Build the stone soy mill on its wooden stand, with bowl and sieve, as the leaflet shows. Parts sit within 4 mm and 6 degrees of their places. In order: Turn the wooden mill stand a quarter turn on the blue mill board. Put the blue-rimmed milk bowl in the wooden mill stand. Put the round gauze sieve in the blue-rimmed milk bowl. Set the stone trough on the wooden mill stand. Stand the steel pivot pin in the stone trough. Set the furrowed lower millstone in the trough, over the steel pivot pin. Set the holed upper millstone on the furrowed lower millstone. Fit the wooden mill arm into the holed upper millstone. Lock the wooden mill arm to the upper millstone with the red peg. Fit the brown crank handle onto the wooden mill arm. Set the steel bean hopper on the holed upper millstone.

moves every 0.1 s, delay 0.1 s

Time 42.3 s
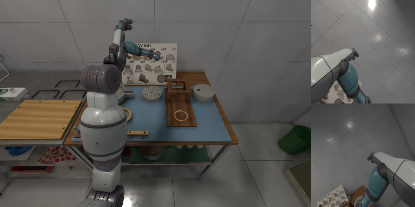C545 R633531311438536569563472572119t520456630i530659630m506660631e637623204 L491545384580510560554532422119t521545630i530340631m506340632e455646269 E500546

R471504535502486488500e510492531
R468504536502485487500e510491532
R467504536503485486500e510489532
R465505535503485485500e509488532
R464507534504485485500e509487532
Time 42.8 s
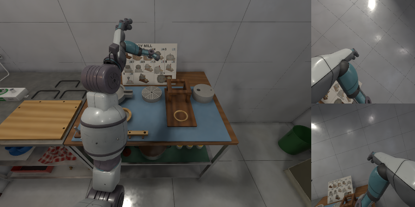C545 R616534329432550553534458584119t520456630i530659630m506660631e643618221 L491545384580510560554533422119t521545630i530340631m506340632e455646270 E500546

R463507533504485484500e510485531
R463509532504485484500e509483531
R463509531505485484500e509481530
R464512530505485484500e508481528
R465514528505485483500
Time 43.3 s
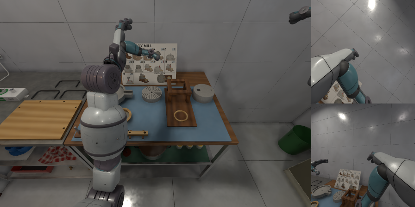C545 R597539346436567538495448585119t520456630i530659630m506660631e648609237 L491545384580510560554533422119t521545630i530340631m506340632e455646269 E500546

R467515526506485483500
R470517524506485484500e508478523
R473520523506486484500e508477520
R476521521505487484500e508476518
R479523519505487484500e508476517
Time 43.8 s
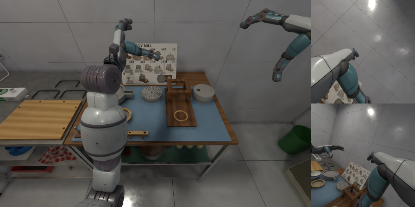C545 R581549359451582529457448574119t520456630i530659630m506660631e653597250 L491546384580510560554532422119t521545630i530340631m506340632e455646269 E500546

R484524518505488484500e508476514
R488526517505488485500e508476512
R492525516505488486500e508476509
R495527514505489486500e507477507
R499526512504490487500e507477505
